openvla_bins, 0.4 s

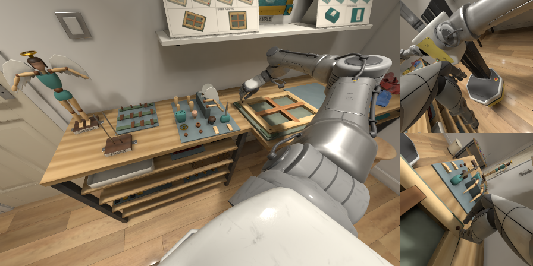R 269 -214 814, -16 39 91, -94 21 -26, 6, tips 16 35 134, 17 67 136, 7 47 76, -11 43 70. L -440 280 123, 0 69 72, -100 -7 6, 104, tips 9 10 133, 25 -112 135, 6 -113 135, -11 -113 131. Base. Head -40 46. Camera 502, 0 -70 -72

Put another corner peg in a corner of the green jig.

128 127 127 128 128 128 15 128 128 128 128 128 128 128 128 131 128 128 128 128 128 128 128 128 128 255 128 128 128 128 128 128 128 128 128 128 128 128 128 128 128 128 128
